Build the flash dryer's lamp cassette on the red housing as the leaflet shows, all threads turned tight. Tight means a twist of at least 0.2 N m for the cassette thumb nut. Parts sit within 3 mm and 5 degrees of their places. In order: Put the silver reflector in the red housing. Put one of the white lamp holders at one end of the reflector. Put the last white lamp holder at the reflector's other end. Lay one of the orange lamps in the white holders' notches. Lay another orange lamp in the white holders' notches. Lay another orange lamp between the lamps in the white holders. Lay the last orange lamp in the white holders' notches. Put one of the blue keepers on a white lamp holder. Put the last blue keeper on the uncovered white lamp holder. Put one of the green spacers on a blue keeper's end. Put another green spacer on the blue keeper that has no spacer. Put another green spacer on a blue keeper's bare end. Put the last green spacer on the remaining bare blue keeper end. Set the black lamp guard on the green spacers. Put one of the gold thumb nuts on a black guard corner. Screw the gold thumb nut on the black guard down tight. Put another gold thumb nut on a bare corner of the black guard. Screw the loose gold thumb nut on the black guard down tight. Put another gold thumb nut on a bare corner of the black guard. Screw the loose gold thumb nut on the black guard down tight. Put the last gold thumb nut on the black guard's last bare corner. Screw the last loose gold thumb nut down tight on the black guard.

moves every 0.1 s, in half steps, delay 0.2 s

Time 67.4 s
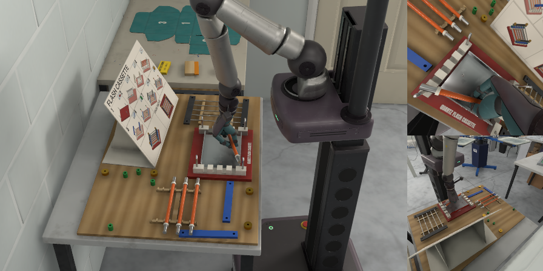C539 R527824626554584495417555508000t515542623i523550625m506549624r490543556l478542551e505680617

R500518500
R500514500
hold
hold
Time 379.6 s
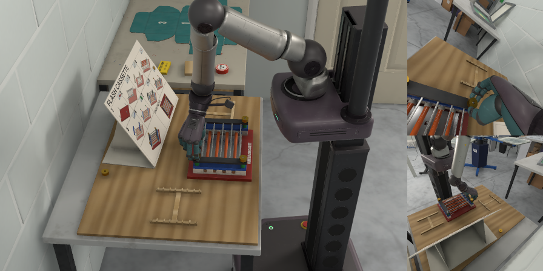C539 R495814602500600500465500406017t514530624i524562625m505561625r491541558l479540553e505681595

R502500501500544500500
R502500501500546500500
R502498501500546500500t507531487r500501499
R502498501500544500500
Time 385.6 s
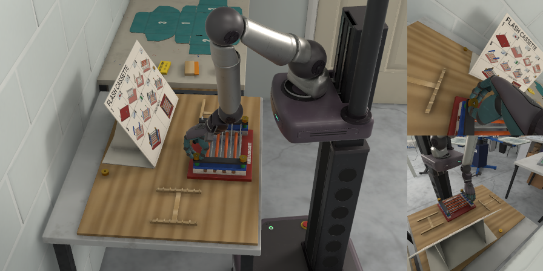C539 R495814601500600500410500543016t514531624i524561625m503562625r490542556l478542551e516677571

Rt500497500i499503500m499503500
Rt500496500i499505500m500505500
R501500504t501490500i500511500m501510500r500498503l500499503
Rt501492500i500511500m502508500r500498506
Rt501495500i500506500m502504500r500498506l501497504
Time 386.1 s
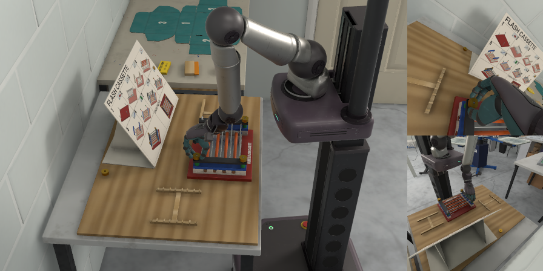C539 R495814601500600500410500544023t514528624i523565625m503566626r490542556l478542551e516677571

Rr500500503l501499504
Ri500498500m501500500r500500502l500499504
Rr500500502
Rr500500502l500500502
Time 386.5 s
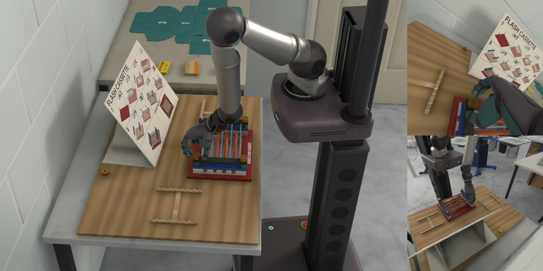C539 R495814601500600500410500544039t515520624i523574625m505573626r490540562l479539556e516677571

Rr500500502
Rr500500502
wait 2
R502482501
R498466499
R470462488500506500500
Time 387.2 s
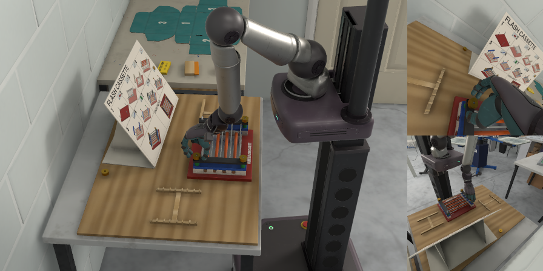C539 R495814601500600500410500544038t515520624i524572625m506573626r490540566l478539559e516677571

R436470472500512500500
R404480460500512500500
R384488457
R375494462498504501500
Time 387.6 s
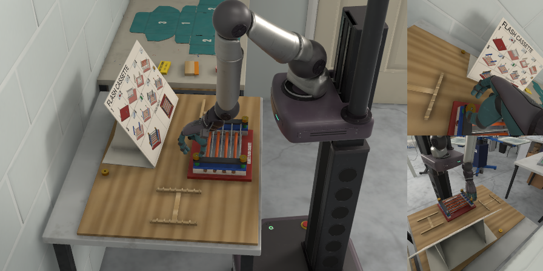C539 R490809600500600500411500546038t515520624i524572625m506573626r490540566l478539559e521672569

R373500469498502499500
R370504474
R369508476
R369514478501502502500
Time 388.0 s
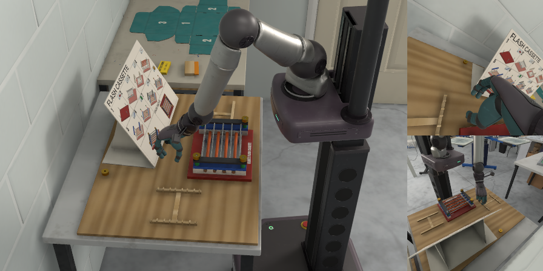C539 R470808593501600500413501550038t515520624i524572625m506573626r490540566l478539559e524675561

R372522481501504502500
R374528494501506504500
R375530508502506506500
R384530530502508506500
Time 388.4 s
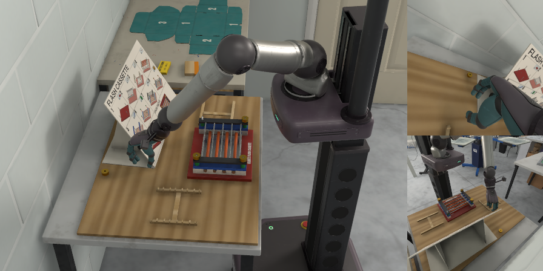C539 R448810589501600500414501551038t515520624i524572625m506573626r490540566l478539559e522690551

R397530549501510504500
R413530561501510502500
R429528565500508500500
R448522558498506501500
